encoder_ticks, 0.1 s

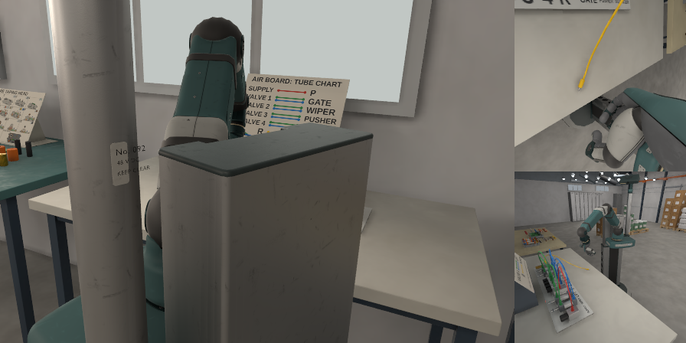R joints 50 41 78 89 90, 396 -351 161, 23 67 -71, -79 -30 -54, 9, tips 18 30 106, 18 64 108, 6 44 75. Torso joints 648. Base. Camera -344 308 502, 64 -71 -29, -73 -68 4
2619,2510,2937,3056,3071,9,18,30,106,18,64,108,6,44,75,648,0,0,2048

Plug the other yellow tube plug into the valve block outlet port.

2641,2602,2851,3127,3234,9,18,30,106,17,64,108,6,44,75,648,0,0,2048
